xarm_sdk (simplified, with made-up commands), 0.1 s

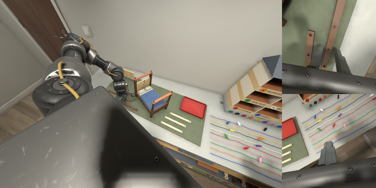R 488 -320 1095, 57 6 -82, 9 -100 -1, 0. L 306 462 838, 0 0 -100, -95 -31 0, 32. Base. Head 46 53. Camera 102 54 1532, 42 43 -80, 72 -69 0
right.set_servo_cartesian([488.4, -320.4, 1095.0, -179.5, -35.0, 5.1])
right.set_gripper_position(0)
left.set_servo_cartesian([306.2, 462.2, 837.7, 179.8, -0.1, -72.1])
left.set_gripper_position(245)
base.move(0.0, 0.0, 0.0)
head.move(46.1, 53.1)

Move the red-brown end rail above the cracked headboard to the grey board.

right.set_servo_cartesian([488.1, -320.4, 1095.1, -179.5, -35.0, 5.1])
right.set_gripper_position(1)
left.set_servo_cartesian([309.3, 461.7, 871.0, 179.8, -0.1, -68.1])
